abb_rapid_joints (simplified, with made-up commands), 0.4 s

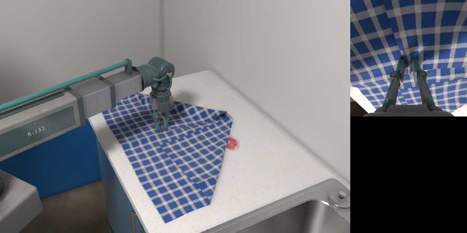R joints 18 89 89 89 0 -89 -63, 656 -195 927, 0 1 -100, 70 -71 -1, 17. Torso joints 681. Base. Camera -268 -745 1726, 72 38 -58, 47 -88 1
MoveAbsJ [18.0,88.5,89.1,89.1,0.3,-88.8,-62.6], v10, fine, tool0;
g_MoveTo 17.5;
Set_torso [681.0];
Set_base [0.0,0.0,0.0];

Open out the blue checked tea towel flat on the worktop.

MoveAbsJ [18.3,88.5,95.6,95.6,0.9,-90.8,-62.9], v80, fine, tool0;
g_MoveTo 8.4;
Set_base [0.0,-0.1,0.0];
